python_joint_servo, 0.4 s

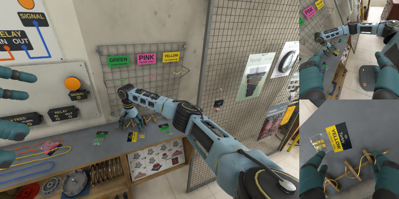R joints 77 28 -72 57 76 -96 -14, 594 -228 30, -6 1 -100, 76 65 -4, 108, tips 19 -62 131, 19 62 131, -19 62 131, -19 -62 131. L joints 94 38 -36 112 -62 88 -92, 333 34 429, 8 -77 -63, -100 -2 -9, 112, tips 19 66 131, 19 -66 131, -19 -66 131, -19 66 131. Torso joints 621. Base. Head -33 32. Camera 129 -49 522, 71 -46 -54, -55 -84 0
right.servo_j([1.347, 0.489, -1.259, 0.992, 1.325, -1.678, -0.246])
right.gripper.move(0.108)
right.move_thumb(0.019, -0.062, 0.131)
right.move_index(0.019, 0.062, 0.131)
right.move_middle(-0.019, 0.062, 0.131)
right.move_ring(-0.019, -0.062, 0.131)
left.servo_j([1.645, 0.667, -0.624, 1.953, -1.074, 1.538, -1.613])
left.gripper.move(0.112)
left.move_thumb(0.019, 0.066, 0.131)
left.move_index(0.019, -0.066, 0.131)
left.move_middle(-0.019, -0.066, 0.131)
left.move_ring(-0.019, 0.066, 0.131)
torso.move(0.621)
base.move(0.000, 0.000, 0.000)
head.move(-0.580, 0.564)

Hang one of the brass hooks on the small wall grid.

right.servo_j([1.354, 0.460, -1.258, 0.951, 1.321, -1.676, -0.221])
right.move_index(0.019, 0.061, 0.131)
right.move_middle(-0.019, 0.063, 0.131)
right.move_ring(-0.019, -0.061, 0.131)
